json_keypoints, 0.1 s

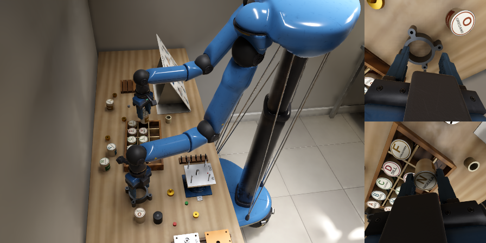R 509 122 967, -1 0 -100, -44 -90 0, 42. L 396 521 934, 0 0 -100, 50 87 0, 59. Base. Camera 119 1154 2017, 13 -69 -71, -97 -23 5
{"right": {"points": [510.9, 122.3, 1086.9, 522.9, 150.4, 966.7, 495.5, 94.5, 967.0]}, "left": {"points": [396.4, 521.5, 1054.1, 416.0, 555.6, 934.0, 376.2, 486.9, 934.2]}, "base": [0.0, 0.0, 0.000]}

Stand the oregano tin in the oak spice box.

{"right": {"points": [516.6, 124.9, 1086.8, 527.3, 149.4, 966.9, 503.9, 101.4, 966.8]}, "left": {"points": [381.2, 570.3, 1053.7, 401.0, 604.1, 933.6, 360.7, 535.8, 933.8]}, "base": [-0.1, 0.0, 0.000]}
